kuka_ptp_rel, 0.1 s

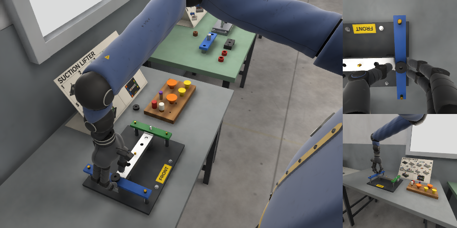R joints 99 0 -106 102 -73 6 92, 612 208 109, -2 0 -100, -15 99 0, 37, tips 0 -30 176, 15 29 178, -15 29 178. Torso joints 755. Base. Camera 180 466 856, 43 -56 -71, -79 -61 0

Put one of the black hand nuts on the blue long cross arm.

PTP_REL {A1 0.93, A2 -0.33, A3 -1.05, A4 0.16, A5 1.19, A6 0.41, A7 -10.02}
GRIP(37.4)
